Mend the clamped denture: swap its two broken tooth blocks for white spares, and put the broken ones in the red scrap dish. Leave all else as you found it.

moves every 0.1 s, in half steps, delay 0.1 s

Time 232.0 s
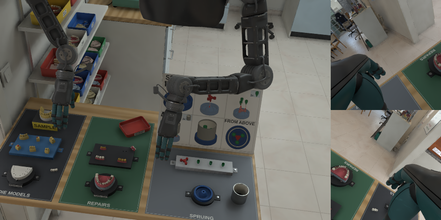C539 R423732517501600500490500401096t515488623i521606624m504606625r487607622e382619589 L511742493494600501520500598096t515512623i521394624m504394625r487393622e600705558

hold
Rm500498500
Ri498500500m500481499r500489501
Ri496500500m500456485r500458494
Ri495500500m502446462r502437467
Rm502461457r503452448
Ri498500500m502484471r502481459
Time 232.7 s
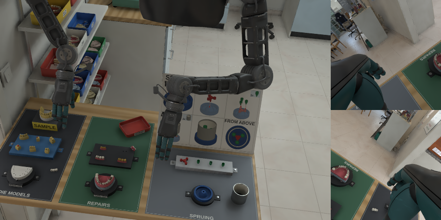C539 R423732517501600500490500401085t515488623i518605624m504570616r487574619e382619589 L511742493494600501520500598096t515512623i521394624m504394625r487393622e600705558

Rr501497481
Rm500499494r500499493
Rt500501500i500499500m500500495r500500495
Rt500512501i500489501 L495496497
Rt500515501i500487501 L487492491
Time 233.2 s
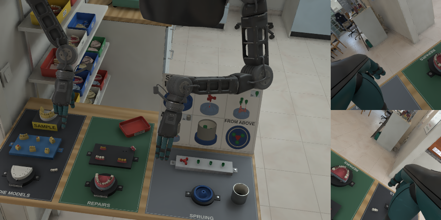C539 R423732517501600500490500401071t515488623i515605624m506543575r490540567e382619589 L511742493494600501520500598096t515512623i521394624m504394625r487393622e600705558

Rt500514501i500485501 L471482479
Rt500513500i500486500 L454472467
Rt500513500i500487500 L440462457
Rt500513500i500488500 L430456450
Rt500511500i500488500 L425452447
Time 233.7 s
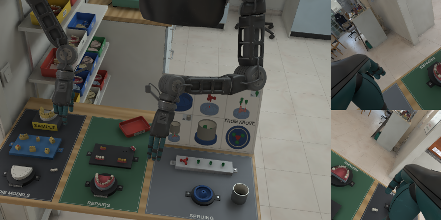C539 R423732517500600500490500401037t515511624i515581625m506543574r490540566e382619589 L502736487494600501520500598096t515512623i521394624m504394625r487393622e590704552

Rt500509500i500488500 L423450445
Rt500509500i500495500 L428454449e426458452
Rt500504500i500495500 L435458454e443448445
Rt500504500 L450468464e463450452
Rt500503499i500496499 L467478474e478460465
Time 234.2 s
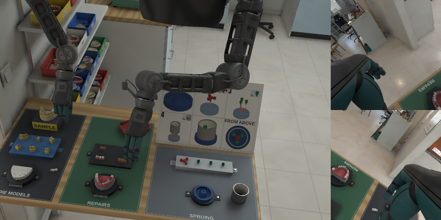C539 R423732517500600500490500401015t515525625i516568625m506543574r490540566e382619589 L483725474494600502520500598096t515512623i521394624m504394625r487393622e571694540

Rt501513497i501488497m500500498r500500498 L484490488e491478481
Rt500504499i500496499m500501500r500500499
Rt500508498i501492498m500500498r500500498
Rt499495502i499507502m500500502r500500501 L500500500
hold
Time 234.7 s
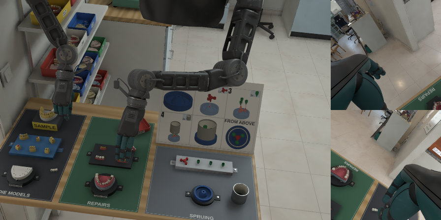C539 R423732517501600500490500401002t516534623i516558624m506544573r490540565e382619589 L479722471494600501520500598096t515512623i521394624m504394625r487393622e568688535

B500500504
B500500513
Rt500499500 B500500527
B500500541
B500500554
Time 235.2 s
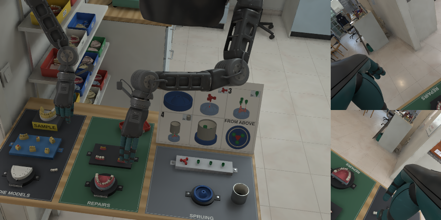C539 R426732513501600500493500400010t515529625i515565626m506544575r490540566e383619584 L483722469494600501516500599096t515512623i521394624m504394625r487393622e570688536

B500500564
B500500572
B500500577
B500500579
B500500579
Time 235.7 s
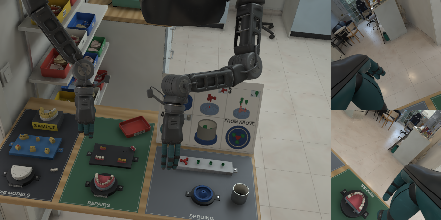C539 R450732493501600500516500401011t515529625i515565626m506544575r490540566e392619552 L516721464494600500494500600096t515512623i521394624m504394625r487393622e585688549

B500500576
B500500571
B500500563
B500500553
B500500541
